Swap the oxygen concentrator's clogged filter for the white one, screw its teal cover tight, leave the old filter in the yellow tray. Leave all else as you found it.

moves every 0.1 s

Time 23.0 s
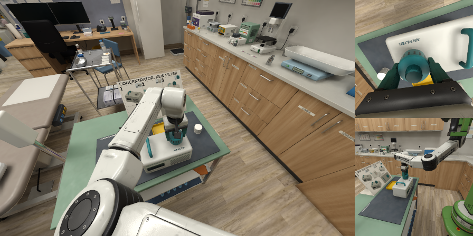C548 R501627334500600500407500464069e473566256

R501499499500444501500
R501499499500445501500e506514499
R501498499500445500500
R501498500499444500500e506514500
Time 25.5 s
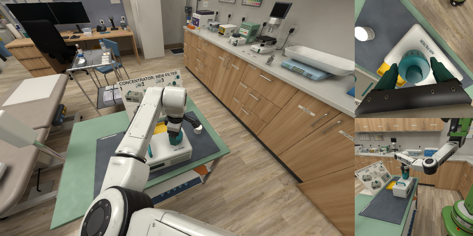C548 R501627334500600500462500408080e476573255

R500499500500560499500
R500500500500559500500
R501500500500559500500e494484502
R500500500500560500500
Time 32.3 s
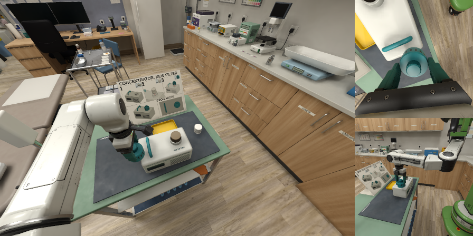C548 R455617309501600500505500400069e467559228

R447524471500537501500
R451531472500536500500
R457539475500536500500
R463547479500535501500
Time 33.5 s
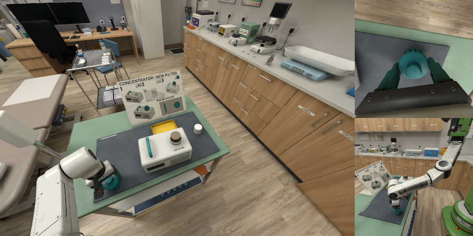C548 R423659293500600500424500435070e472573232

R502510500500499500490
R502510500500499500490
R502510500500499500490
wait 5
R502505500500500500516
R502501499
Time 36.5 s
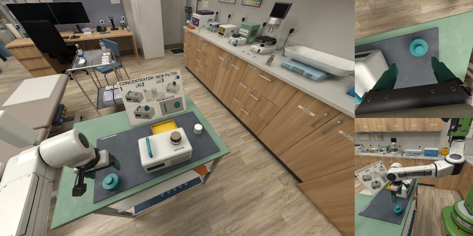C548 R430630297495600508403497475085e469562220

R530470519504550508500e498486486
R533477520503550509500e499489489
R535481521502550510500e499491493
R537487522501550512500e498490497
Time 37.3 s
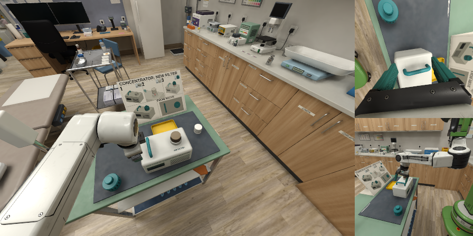C548 R461618315485596526470471591085e467552217

R539494521493548513500
R539494521493548513500e496494525
R540495521493548513500e497496527
R540495522492548512500e498501529
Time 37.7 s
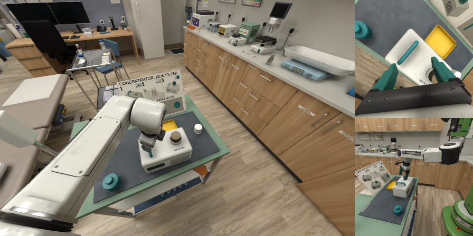C548 R478615323485595526542482589085e465548227

R541495522492547513500e499498534
R545496524493542511500
R547498525495535509500
R536506519497522506500
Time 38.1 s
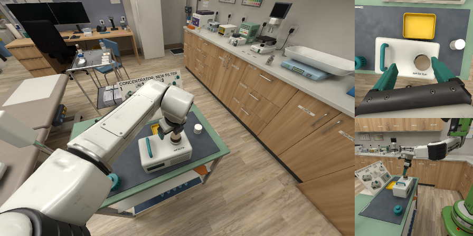C548 R497615333485595526585499553085e465546244

R522512511499510503500
R509509505
R503503502
hold
hold
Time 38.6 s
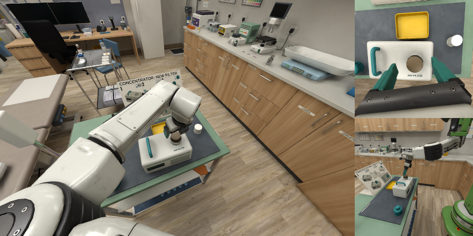C548 R500618335485595527587500549085e467547250

R500512499500500500487
R500524499
R501526499
R501520500
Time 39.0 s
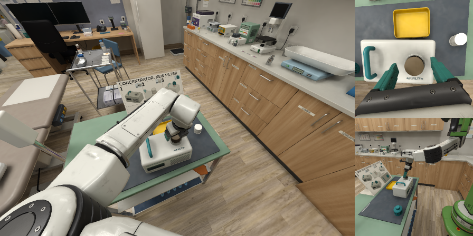C548 R500625335485595527587500549077e467552250

R500511500
R500503500500500499500
hold
hold
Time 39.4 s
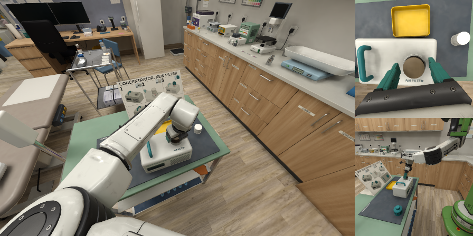C548 R500628335486595526587500549072e468554250

R500500500
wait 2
R500500500500500500460
R500500500500500500460
R500499500500500500460
R500499500500500500460
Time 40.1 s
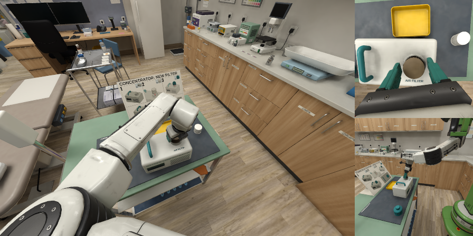C548 R500628335486595526587499549060e468554250

R500499500500500500460
R501500500500500500460
R501500500500500500490
R500500499500500500490
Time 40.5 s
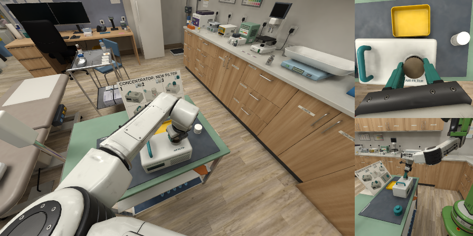C548 R500628335486595526587500549047e468554250

R500494499500500500490
R500484500
R496475508
R488472520
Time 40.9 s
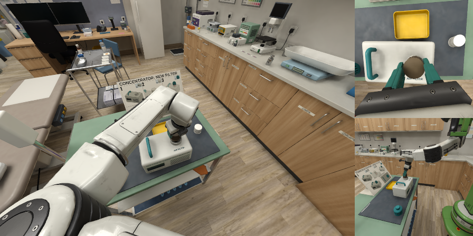C548 R499621337486595526587500549047e467551250

R479481532
R473497542
R470511547500499501500e510505533
R470519547e513509535
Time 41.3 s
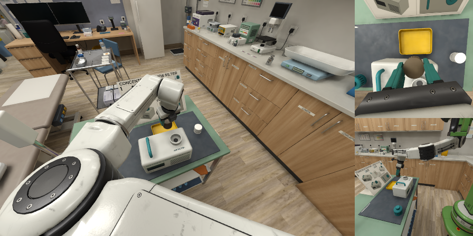C548 R488621355485596525587500549047e470549261

R472527543e516517534
R475536538501499500500e518522531
R480544530e519524528
R486549521
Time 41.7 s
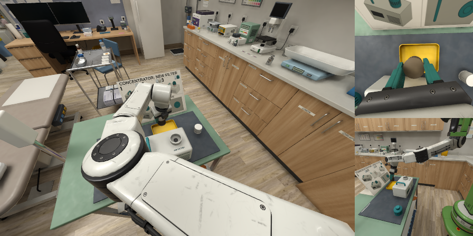C548 R479636370486596525586500550047e478557274

R492545512
R496535505
R499521502
R500509500
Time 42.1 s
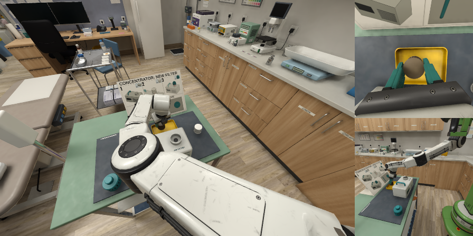C548 R477649372485595526587500550047e483566279

hold
hold
hold
R501510500
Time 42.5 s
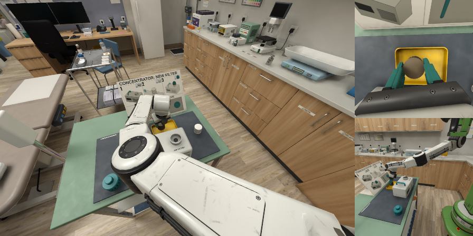C548 R477650372485595526586500550047e483566279

R501519500
R501520500
R500514500
R500508499
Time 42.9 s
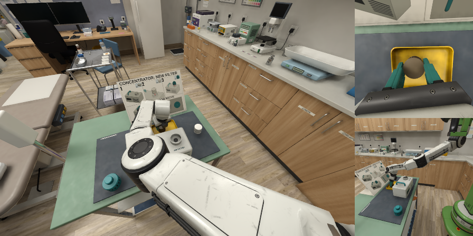C548 R477657372485595526586500550047e486570280

R500502500
hold
hold
R500502499500500500525
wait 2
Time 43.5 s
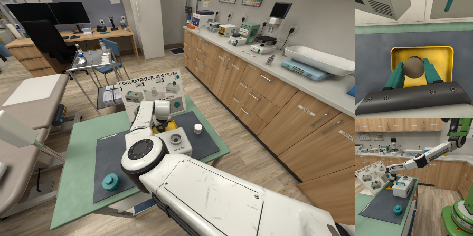C548 R477657372485595526586499550047e486570280

hold
hold
hold
hold
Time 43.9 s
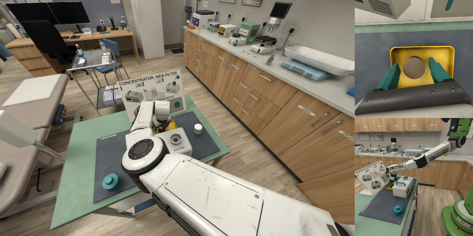C548 R477657372485595526586499550072e486571280

hold
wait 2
R500488501
R502477501
R512468500500501500500e489480496
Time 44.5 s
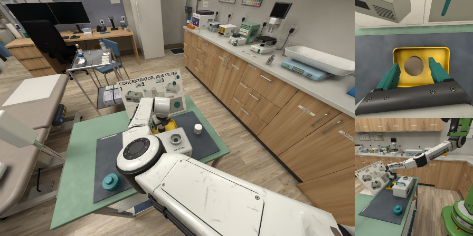C548 R478651372485595526587499550072e485568279

R527467499500503499500
R543476499502507498500
R555490499502511498500
R561497499502513498500
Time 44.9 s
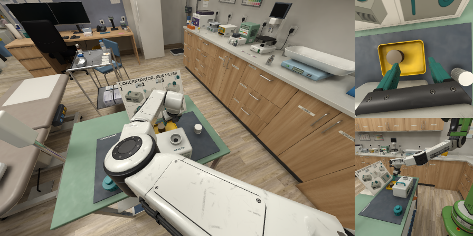C548 R494643372490595529591497542072e482564277

R562498499502513498500e504501506
R561498499501513500500e507498513
R560499499500512503500e511498518
R559501498500511503500e514500521
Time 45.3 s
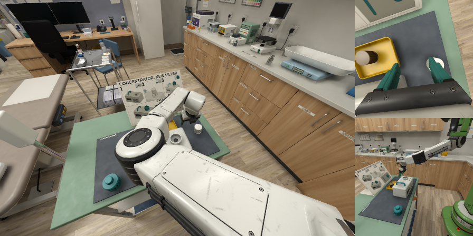C548 R523643370495594533598498522072e485564282

R553504498500509503500
R538509499500506502500
R522513499
R509510499
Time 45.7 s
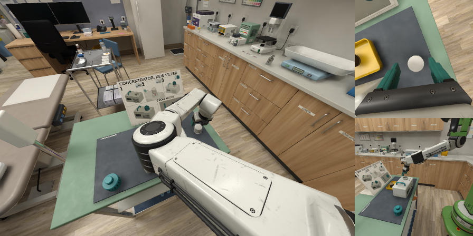C548 R536646370495594533599500515072e490565288

hold
hold
R500499500
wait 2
R500512501499501500500
R500524502
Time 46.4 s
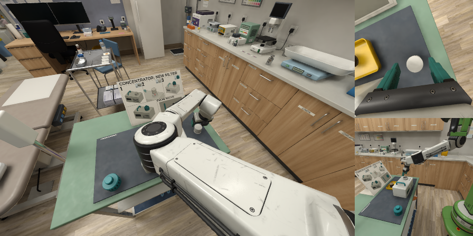C548 R537649370495594533599500515072e491567289

R501527501
R500520500
R500511500
R500504500
